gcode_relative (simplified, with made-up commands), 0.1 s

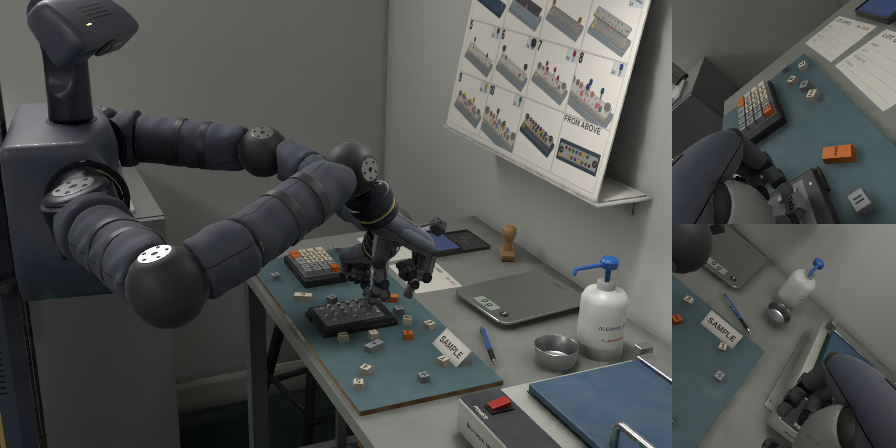R 506 -344 223, -9 -1 -100, 97 21 -9, 12, tips 15 28 124, 15 66 126, 6 43 74, -10 40 66, -21 39 60. L 558 -7 53, 0 10 -100, 18 -98 -9, 5, tips 15 -32 125, 15 -60 126, 6 -44 73, -10 -40 65, -22 -39 58. Base. Camera 143 -1485 793, 21 91 -36, 97 -23 1

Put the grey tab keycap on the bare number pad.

T1 G91 G1 X0.0 Y0.0 Z0.0 A0.0 B0.0 C0.0 S10.8
T2 G91 G1 X0.0 Y0.0 Z0.0 A0.0 B0.0 C0.0 S7.6
T2 M100 (thumb) 0.0 1.1 0.1
T2 M100 (index) 0.0 -1.1 0.1
